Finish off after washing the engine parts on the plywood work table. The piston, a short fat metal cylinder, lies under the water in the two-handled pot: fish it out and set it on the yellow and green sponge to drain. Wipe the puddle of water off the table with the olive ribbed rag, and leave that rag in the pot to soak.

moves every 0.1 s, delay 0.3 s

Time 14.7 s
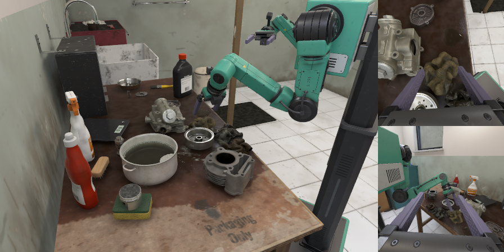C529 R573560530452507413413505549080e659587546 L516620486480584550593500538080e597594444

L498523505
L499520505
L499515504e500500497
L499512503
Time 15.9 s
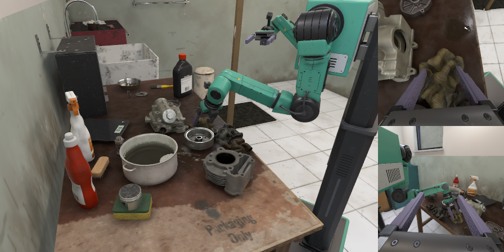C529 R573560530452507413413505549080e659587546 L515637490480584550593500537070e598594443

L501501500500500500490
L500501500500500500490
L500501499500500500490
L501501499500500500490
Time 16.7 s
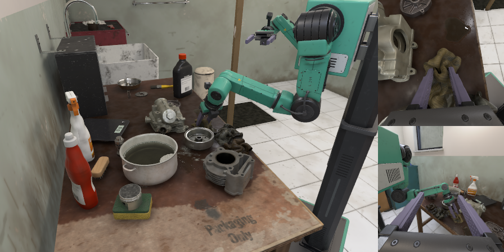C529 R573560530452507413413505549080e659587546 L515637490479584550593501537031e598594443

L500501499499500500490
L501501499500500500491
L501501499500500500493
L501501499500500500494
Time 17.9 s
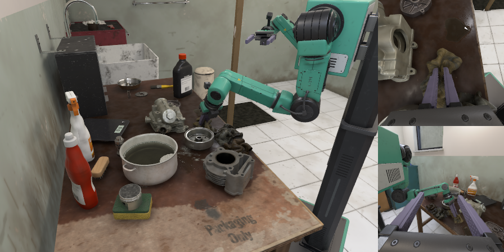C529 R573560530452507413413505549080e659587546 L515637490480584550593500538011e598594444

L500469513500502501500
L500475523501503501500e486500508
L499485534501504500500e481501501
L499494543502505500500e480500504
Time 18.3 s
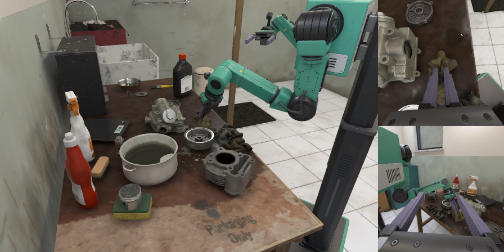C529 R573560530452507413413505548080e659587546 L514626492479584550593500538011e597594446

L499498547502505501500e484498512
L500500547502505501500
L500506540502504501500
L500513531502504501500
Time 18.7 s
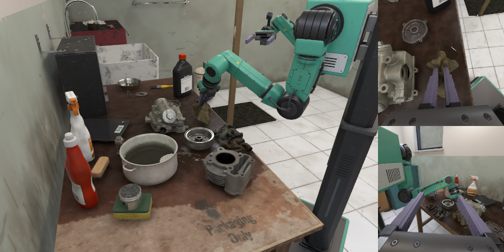C529 R573560530452507413413505549080e659587546 L514621507483584552595500532011e589594448

L500521518
L501527507
L501526501
L501521499
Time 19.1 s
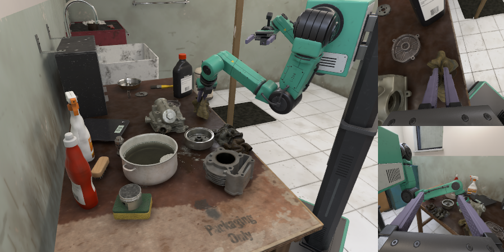C529 R573560531452507413413505549080e659587546 L513625523485583554597500526011e585593454

L501516498
L501511499
L500506499
hold
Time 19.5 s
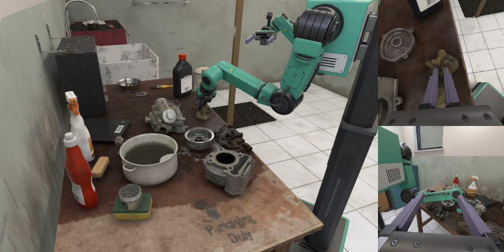C529 R573560530452507413413505549080e659587546 L514635524485582555597500526011e585593454

hold
hold
L501503493
L503502489
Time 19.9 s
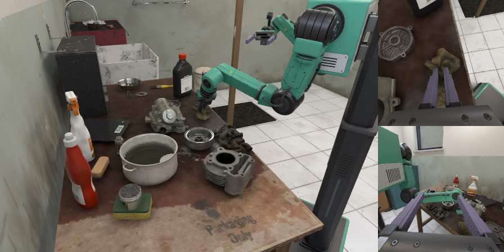C529 R573560530452507413413505549080e659587546 L514636524484582555596501526011e586593454

L509502494e505502492
L514502503e504502493
L510502513e499500501
L502501518
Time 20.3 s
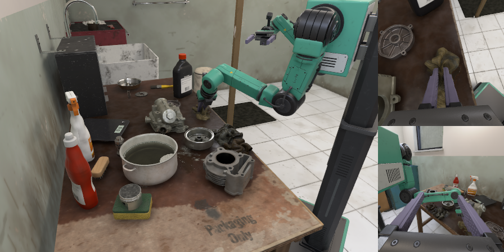C529 R573560531452507413413505548080e659587546 L514636522484582556596500526011e587593453

L492501517
L484501511
L480501502
L480501493
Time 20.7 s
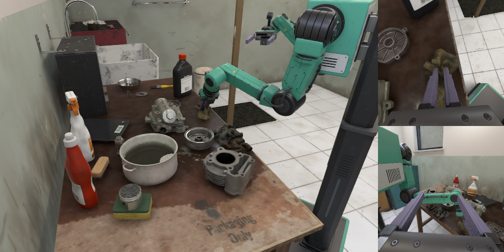C529 R573560530452507413413505549080e659587546 L517637528485582555597500526011e586593453

L483501485
L488501480
L495501476
L502501476
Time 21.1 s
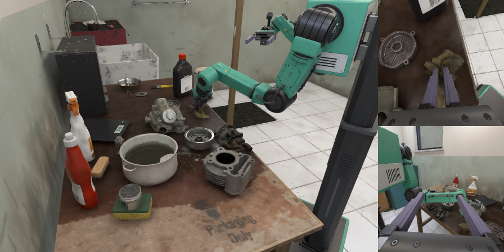C529 R573560531452507413413505549080e659587546 L509637528485582555597500526011e580592455

L509501478
L515501483e513504486
L520501490
L523501496
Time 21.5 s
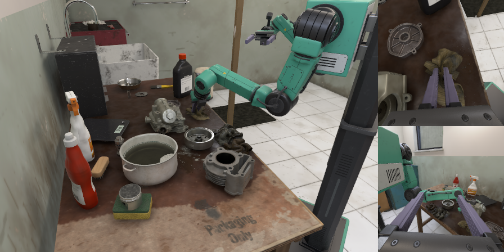C529 R573560530452507413413505548080e659587546 L507637520484582555596501526011e580593451

L523501504
L521501510
L517501516
L512501519e500500503
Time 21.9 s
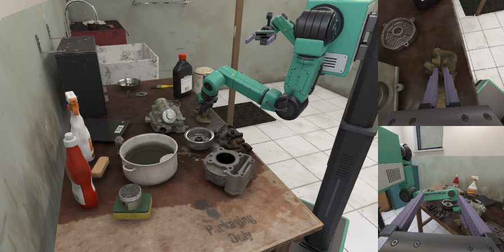C529 R573560530452507413413505548080e659587546 L515637516484582555596501526011e587594447

L507501521e494499505
L500501521e491498510
L494501520
L488501518
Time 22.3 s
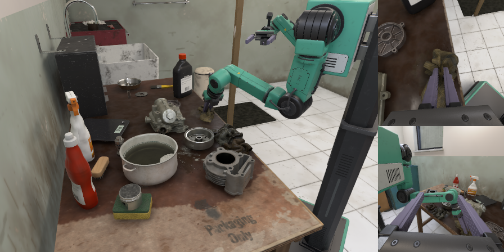C529 R573560530452507413413505548080e659587546 L521637523484582555596501526011e591594448

L483501512
L479501506
L477501498
L478501492
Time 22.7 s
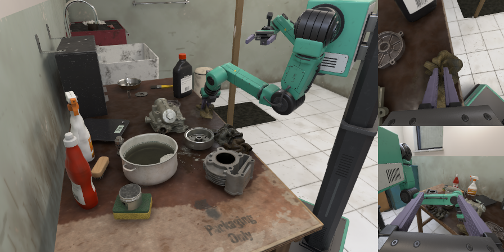C529 R573560530452507413413505549080e659587546 L518637531485582555597500526011e586593453

L481501486
L485501481
L491501478
L496501476
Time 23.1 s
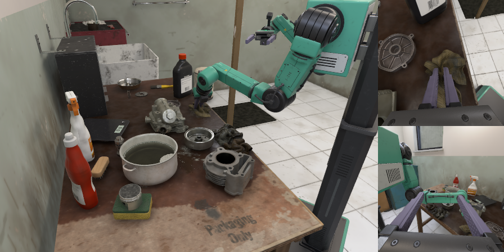C529 R573560531452507413413505549080e659587546 L509637531485582555597500526011e579592456

L502499477
L506495480
L506484485
L505472489
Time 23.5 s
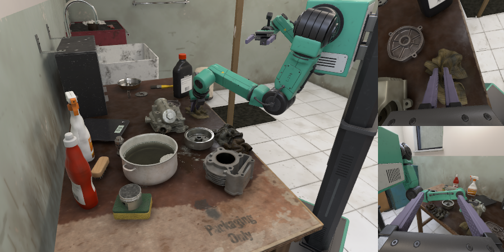C529 R573560530452507413413505548080e659587546 L506637522485582555597500526011e578593452

L503461492
L503457491
L504457485
L506460477
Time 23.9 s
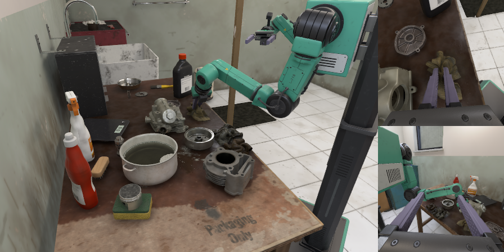C529 R573560530452507413413505548080e659587546 L508628516485582555596501526011e581594449

L509465466
L511471458e501503483
L511478458e501503480
L510483462
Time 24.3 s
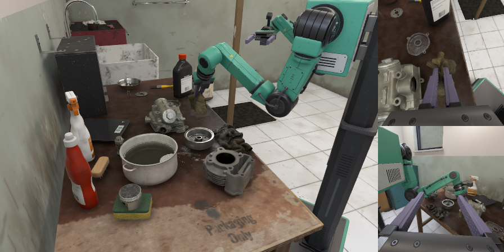C529 R573560531452507413413505548080e659587546 L510611509484582555596501526011e580593450

L507488471
L505492481
L503496491
hold
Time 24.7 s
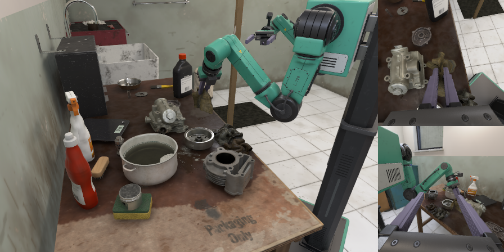C529 R573560530452507413413505548080e659587546 L514602492484582555596501526011e582595443

L501499499
hold
hold
hold
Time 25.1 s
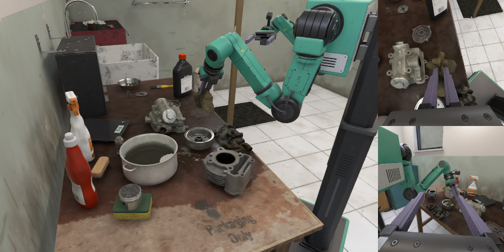C529 R573560530452507413413505548080e659587546 L515601489485582555597500526011e582595442

hold
hold
hold
hold
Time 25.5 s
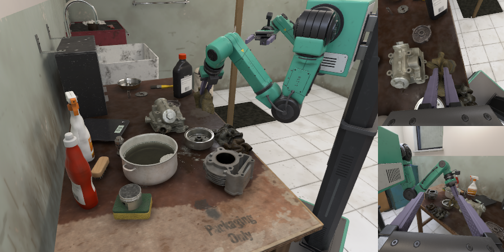C529 R573560530452507413413505548080e659587546 L515601489485582555597500526011e582595442

hold
hold
hold
hold
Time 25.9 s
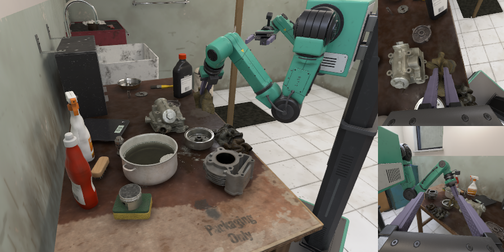C529 R573560530452507413413505549080e659587546 L515601489485582555597500526011e582595442

hold
hold
hold
hold
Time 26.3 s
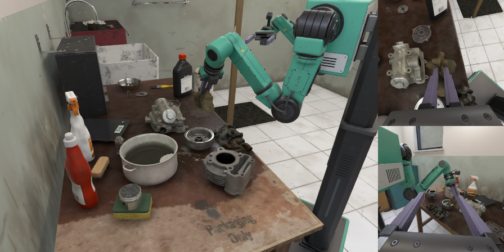C529 R573560530452507413413505548080e659587546 L515601489485582555597500526011e582595442

hold
hold
hold
hold
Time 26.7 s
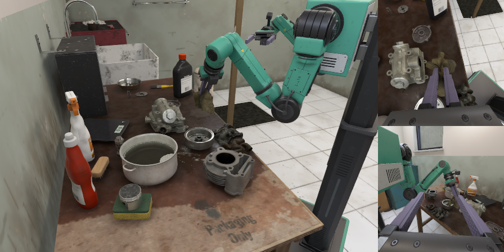C529 R573560530452507413413505549080e659587546 L515601489485582555597500526011e582595442

hold
hold
hold
L501504507
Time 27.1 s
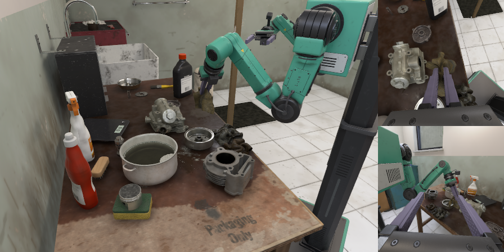C529 R573560530452507413413505549080e659587546 L515601489485582555597500526011e582595442

L501510516
L501518527
L501523536
L501527542
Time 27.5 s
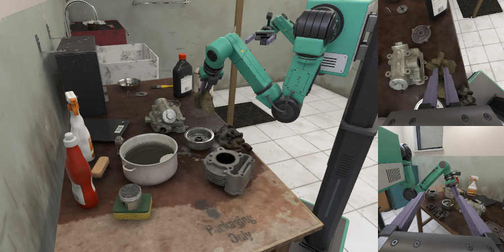C529 R573560530452507413413505549080e659587546 L515602491485582555597500526011e583595443

L502528544
L502530541
R501499499 L502531535e500499506
L501532523
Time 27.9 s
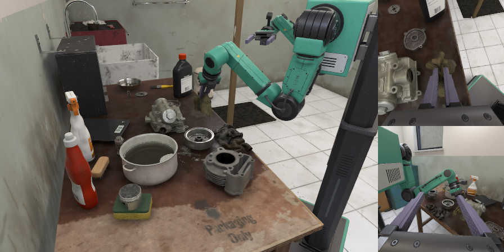C529 R573560530452507413413505549080e659587546 L515613507486583554597500526011e585594446

L500531512
L500529504
L501526500
L501519503
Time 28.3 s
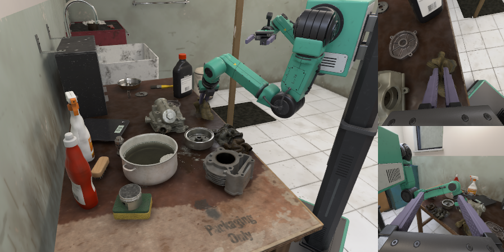C529 R573560531452507413413505549080e659587546 L516627520485583554597500526011e585594449

L500511508
L495505511
L489504512
L483503507
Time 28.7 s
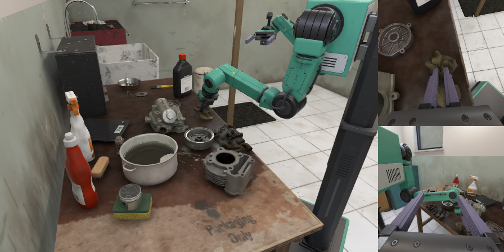C529 R573560530452507413413505549080e659587546 L515636522485582555597500526011e586594449

L481502498
L484502488
L488502481
L495502478
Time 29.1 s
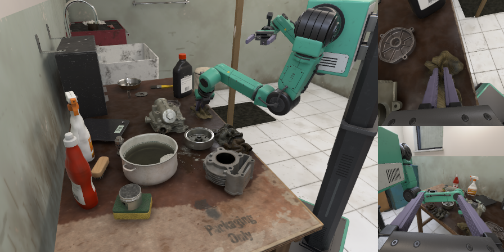C529 R573560531452507413413505549080e659587546 L511637526485582555597500526011e582593452

L503502478e505504485
L510502480
L515502483
L519502488
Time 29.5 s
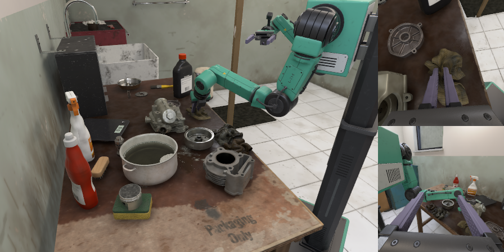C529 R573560531452507413413505549080e659587546 L507637519484582556597501526011e580593450

L522502494
L522502501
L520502506
L517502512
